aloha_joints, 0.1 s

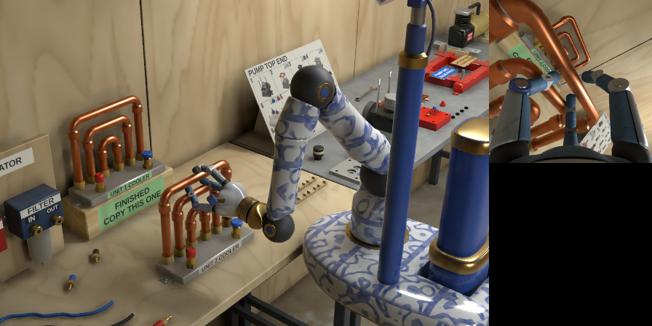R joints -64 33 9 137 69 -97 46, 404 297 206, 99 2 12, -5 -85 53, 42, tips 0 -28 147, 25 14 147, -26 15 147. Torso joints 522. Base. Camera -665 1375 1053, 57 -67 -47, -76 -65 0
[-1.121, 0.569, 0.149, 2.386, 1.197, -1.699, 0.798, 0.29, 0.000, -0.028, 0.147, 0.025, 0.014, 0.147, -0.026, 0.015, 0.147, 0.522, 0.000, 0.000, 0.000]

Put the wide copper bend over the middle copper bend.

[-1.134, 0.565, 0.161, 2.395, 1.219, -1.711, 0.800, 0.39, 0.000, -0.037, 0.147, 0.032, 0.019, 0.147, -0.035, 0.020, 0.146, 0.522, 0.000, 0.000, 0.000]
